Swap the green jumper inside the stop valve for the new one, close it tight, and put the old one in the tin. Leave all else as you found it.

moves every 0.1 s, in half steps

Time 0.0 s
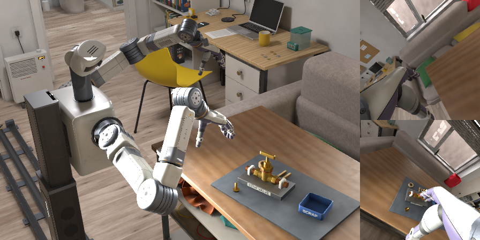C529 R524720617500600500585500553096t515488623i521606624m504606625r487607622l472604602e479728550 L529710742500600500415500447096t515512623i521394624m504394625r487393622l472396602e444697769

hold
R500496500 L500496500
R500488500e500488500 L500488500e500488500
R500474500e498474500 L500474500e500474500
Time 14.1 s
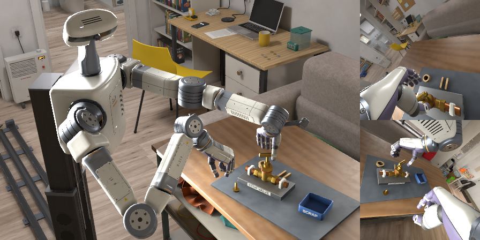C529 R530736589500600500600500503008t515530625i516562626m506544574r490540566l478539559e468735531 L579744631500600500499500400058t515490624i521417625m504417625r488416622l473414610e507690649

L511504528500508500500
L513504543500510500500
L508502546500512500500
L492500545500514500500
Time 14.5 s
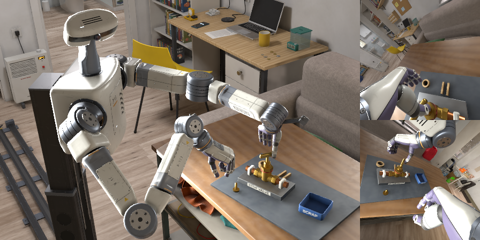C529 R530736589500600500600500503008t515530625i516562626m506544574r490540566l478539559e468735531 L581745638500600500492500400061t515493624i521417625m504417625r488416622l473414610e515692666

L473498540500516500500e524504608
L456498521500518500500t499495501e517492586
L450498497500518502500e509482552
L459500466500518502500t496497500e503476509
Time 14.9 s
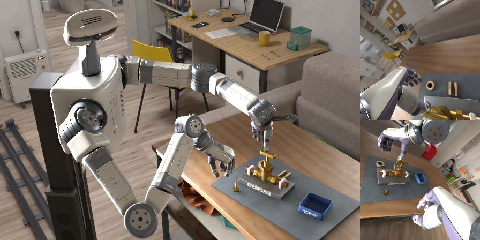C529 R530736589500600500600500503008t515530625i516562626m506544574r490540566l478539559e468735531 L573745643501600500480500402056t518487625i521417625m504417625r488416622l473414610e519691684

L479500448500518502500t496500500e501470470
L507500440502518500500t496503500e493476448
Re498498500 L534498447500516500500t498505500e489498437
L552500471500516500500t500506500
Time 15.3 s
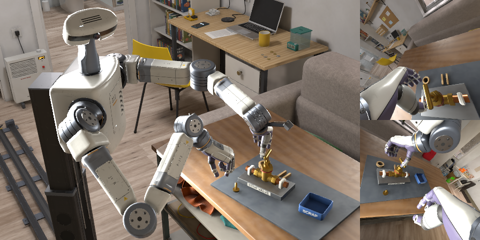C529 R530736589500600500600500503008t515530625i516562626m506544574r490540566l478539559e467734530 L574744632500600500468500405055t511486625i521417625m504417625r488416622l473414610e518687675

L560502496500516500500t502505500
L555496524500516498500t504503500
L539498541500516498500t505500500e508486534
L515500553500516500500t505497500
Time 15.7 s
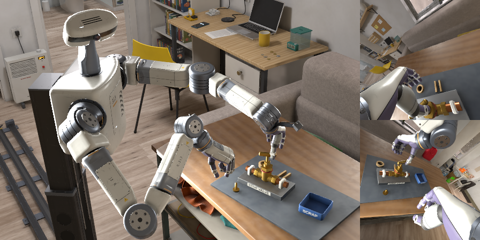C529 R530736589500600500600500503008t515530625i516562626m506544574r490540566l478539559e468735531 L584745635500600501456501410064t514495624i521417625m504417625r488416622l473414610e518687674

L489500553498516500500t503495500
L465500538500518500500t501493500
L451500516500518500500t498493500
L448500485500516500500t495495499
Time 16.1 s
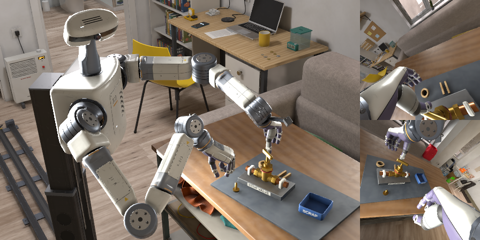C529 R530737589500600500600500503008t515530625i516562626m506544574r490540566l478539559e468735531 L579744642500600500445500416056t520488624i521417625m504417625r488416622l473414610e520685690

L458500460500516500500t494500499
L484500442500518502500t495503500
L511500439500518502500t497506500
L539500452500516500500t499506501e497496447
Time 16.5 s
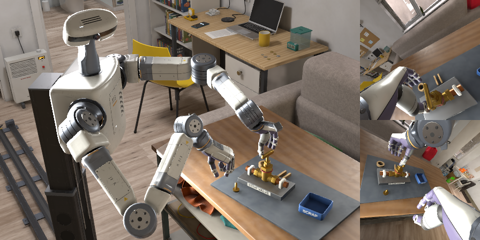C529 R530736589500600500600500503008t515530625i516562626m506544574r490540566l478539559e468735531 L575744632500600500435500424054t512486624i521417625m504417625r488416622l473414610e520685686

Re500502500 L556500473500516498500t502505500e495502459
L559498502500516498500t504503501e499508484
L550500527500516500500t505500500
L530500546500516500500
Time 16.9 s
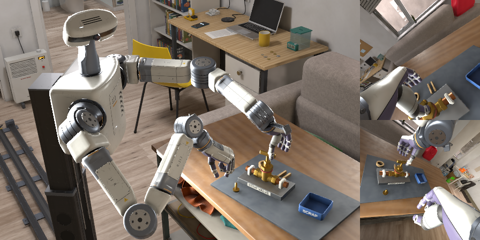C529 R530736589500600500600500503008t515530625i516562626m506544574r490540566l478539559e468735531 L586744630500600500426500432063t514495624i521417625m504417625r488416622l473414610e519686681

L507500554500516500500t503495500
L479498547498516498500t500494500
L458498531498516498500t498494501
L446500505500518500500t495496500
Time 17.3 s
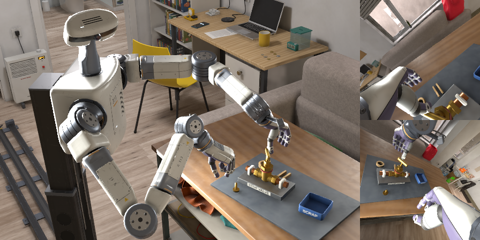C529 R530737589500600500600500503008t515530625i516562626m506544574r490540566l478539559e468735531 L584744639501600500419501442057t520488624i521417625m504417625r488416622l473414610e520685696

L447500476502518502500t494499500e498492520
L466500451500518502500t495503500e502494486
L488500439500518500500e503496462
L512502445500516500500t500506500
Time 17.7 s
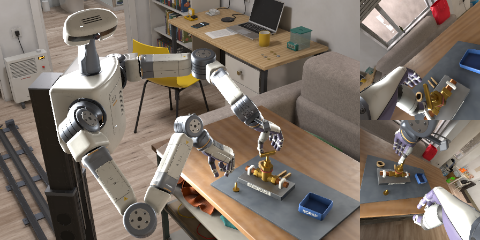C529 R530736589500600500600500503008t515530625i516562626m506544574r490540566l478539559e467735531 L576744632500600500412500453054t512486624i521417625m504417625r488416622l473414610e520684695

L530500459500514500500t502505500
L532500479500510500500t504503500
L523500494500506500500i500506500m500506500r500506500l500505500
L500500502t504499500i500512500m500512500r500512500l500511500
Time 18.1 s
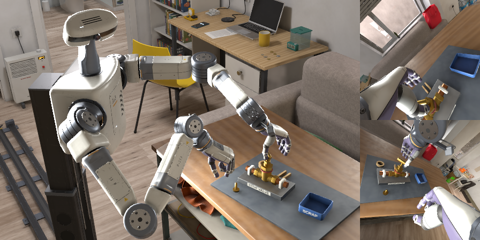C529 R530736589500600500600500503008t515530625i516562626m506544574r490540566l478539559e468735531 L582744626500600500408500460060t513493624i521418626m504418625r488417622l473415610e520685689

L478500508t502499500i500512500m500512500r500512500
L465498512i500512500m500512500r500513500l500510499
L464498510t500495500i500501500m499500500r500506499
L474500508t501486499i500503499m500500499r500504499l500505500
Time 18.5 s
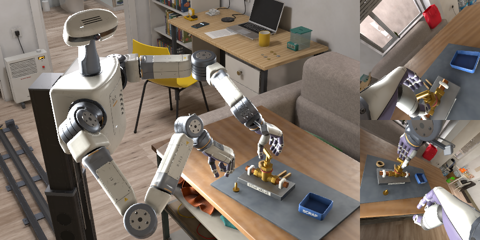C529 R530736589500600500600500503008t515530625i516562626m506544574r490540566l478539559e468735531 L576744628500600500408500460045t515491624i521432626m504431625r488432622l473429609e520684694

L487500504t500489500i500504500m500504500r500503500l500505500
Lt500487500m500505500
Lt500489500m500504500
Lt500495499i500503499
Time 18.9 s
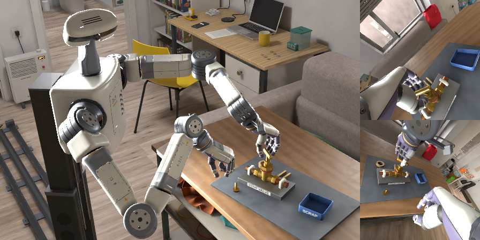C529 R530736589500600500600500503008t515530625i516562626m506544574r490540566l478539559e468735531 L574744628500600500408500460026t515476624i521435626m504434625r488435622l472433609e520684695

Lt501489498i500507498m500505499
L500500500500502500500t500500501i500501500m500501500
L498500500500516500500t500493499i500503499m500501499e500494512
L498500500500528500500t499502501i500496501m500499501
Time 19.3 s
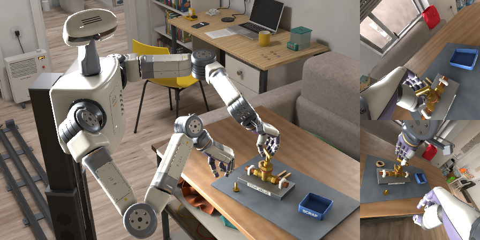C529 R530736589500600500600500503008t515530625i516562626m506544574r490540566l478539559e468735531 L574744628500600500406500465018t515470624i521439625m504436625r488435622l472433609e520684696

L500498502500522500500
L500500502
hold
Lt500496500i500505500m500506500r500506500l500505500
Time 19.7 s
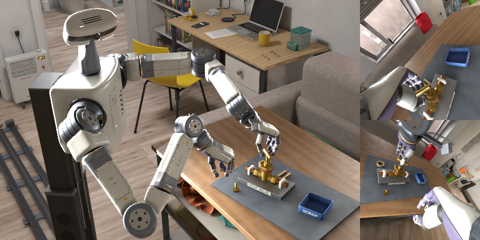C529 R530736589500600500600500503008t515530625i516562626m506544574r490540566l478539559e467734531 L574744628500600500403500474020t515471624i521436625m504436626r488435622l472433609e520683699

Li500505500
Lt500496500i500505500m500506499r500506500
Lt500496500i500505500m500501499r500506500l500505500
Li500502500r500501499
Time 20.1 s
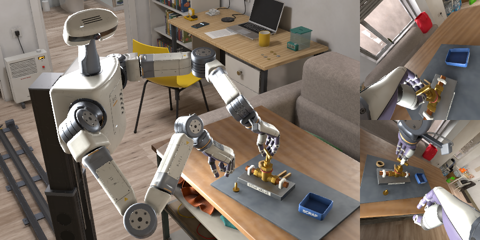C529 R530737589500600500600500503008t515530625i516562626m506544574r490540566l478539559e467734531 L574744628500600500404500474011t515466624i521441626m504441626r488441622l472439609e520683699

Lt500499501i500500499l500505500
Lt501494498i500505498m500503499r500503499l500504500
Lt501486495i499510497m500505499r500503499
L500500500500492500500t502480492i499513496m500507498
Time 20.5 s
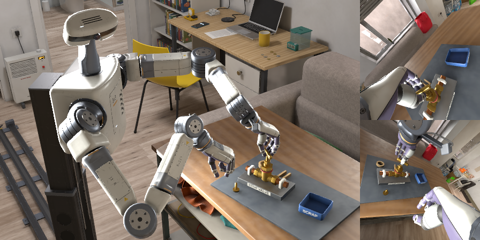C529 R530736589500600500600500503008t515530625i516562626m506544574r490540566l478539559e467734531 L574744628500600500404500474008t515464624i521442625m504441625r487441622l472445609e520683699

L500500500500456500500t502482493r501504499
L498500500500416500500t502481492i499513495m501507497l500502500e502506419
L498500500500396500500
L498500498500396500500
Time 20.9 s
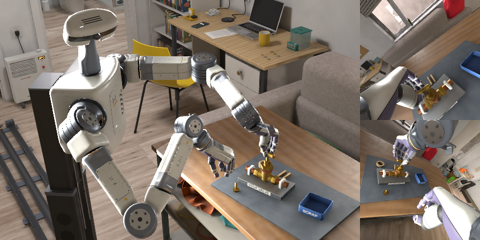C529 R530737589500600500600500503008t515530625i516562626m506544574r490540566l478539559e468735531 L574744628500600500428500430007t516464624i521442625m504442625r488443622l472446609e520685685

L498498498500402500500m500506498
L500498498502412500500
L500496500502428500500
L498492500500448500500
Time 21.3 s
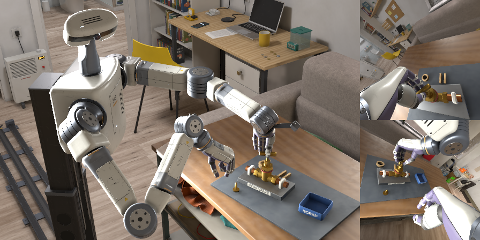C529 R530736589500600500600500503008t515530625i516562626m506544574r490540566l478539559e468735531 L574743628500600500485500401007t516464624i521442625m504443625r488444622l472447609e515689664

L498480500500470500500
L500464502500488498500
L503450505500500498500
L509442516500508500500t500481493r500502499
